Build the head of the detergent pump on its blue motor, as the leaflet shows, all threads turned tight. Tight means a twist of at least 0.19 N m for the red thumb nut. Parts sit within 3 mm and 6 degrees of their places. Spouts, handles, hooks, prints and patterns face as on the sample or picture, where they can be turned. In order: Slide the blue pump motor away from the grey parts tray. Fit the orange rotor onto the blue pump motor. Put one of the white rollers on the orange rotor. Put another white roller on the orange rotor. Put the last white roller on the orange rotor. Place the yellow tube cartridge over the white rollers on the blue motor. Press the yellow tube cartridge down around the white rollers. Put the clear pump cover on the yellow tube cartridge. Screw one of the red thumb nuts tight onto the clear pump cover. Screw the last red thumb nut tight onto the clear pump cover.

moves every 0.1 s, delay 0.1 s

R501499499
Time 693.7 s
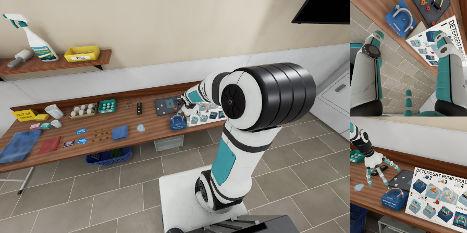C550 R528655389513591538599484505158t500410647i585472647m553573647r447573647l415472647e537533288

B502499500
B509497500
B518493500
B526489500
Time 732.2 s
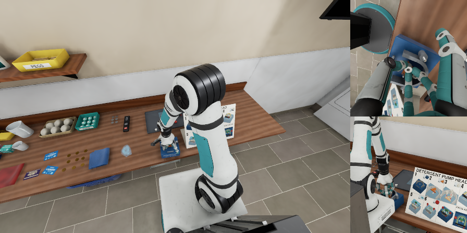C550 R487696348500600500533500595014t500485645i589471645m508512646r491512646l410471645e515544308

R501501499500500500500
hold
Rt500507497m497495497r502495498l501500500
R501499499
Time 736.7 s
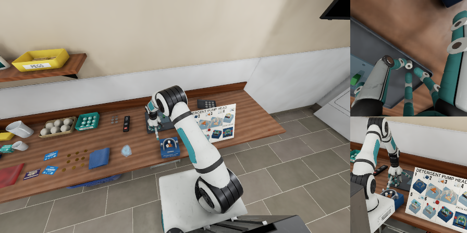C550 R459713395500600500400500504026t500480647i613463629m512516647r488517647l388463629e499578335

R501504499t500505500m496495500r504495500
Rt500502499m499498499r502498499
R501499499t500505497i498501502m497496497r503496497l502501502
Rt500507497i496501504m497495497r503496497l506502505
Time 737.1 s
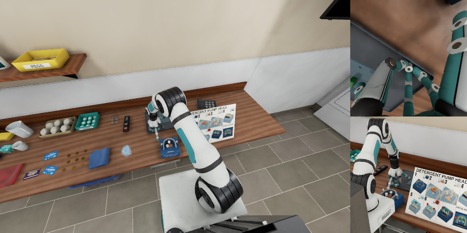C550 R459715395500600500400500504016t500484647i613463629m509513647r491513647l388463629e498579336

Rt500506497i494502505
Ri494502505l506502505
Ri494502505m497495497l506502505
R501490499i494502505l506502504
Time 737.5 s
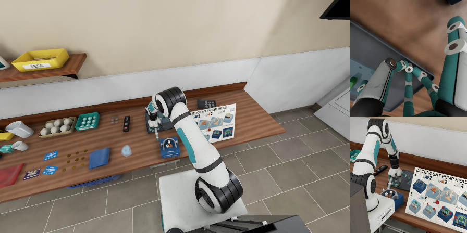C550 R459715395500600500400500504014t500485646i606465634m509513647r492512646l394466635e498580336

R501479499500499500500i494502504l506502504
R503464497500492500500i494502504l506502504
R506452493500483500500i494502504l507502504
R512449486500473500500i493502504l507502504
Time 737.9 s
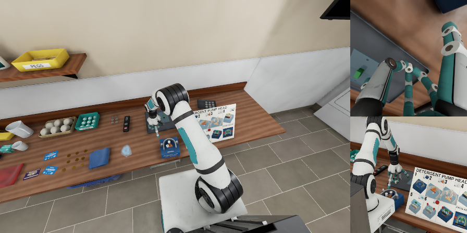C550 R459705395500600500400500496014t500485646i599468640m509513646r492512646l402468640e500574333

R518455478500466500500t500506497i493502504m496494497r503496498l507502504
R524466471500462499500t500507496m496494496r503495497
R528475466499461499500i495502502l504501502
R531484460499462500500m496493496
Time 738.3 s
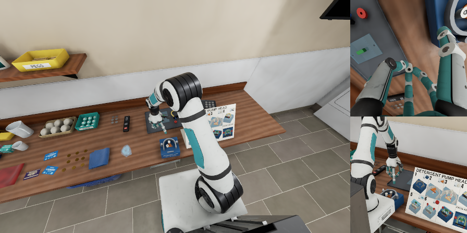C550 R467687385500600501415500447014t500485646i592470644m509512646r492512646l409470644e507557323

R534491456499464500500
R537497454500468500500
R537500454500473500500
R536504455500475499500
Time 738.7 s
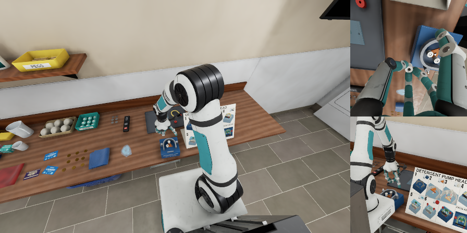C550 R482684366499600501452500413014t500485646i589471645m509512646r492511646l411471645e516545311

R534507458499475499500
R525510468499478500500
R515512480500484500500
R508508491500491499500
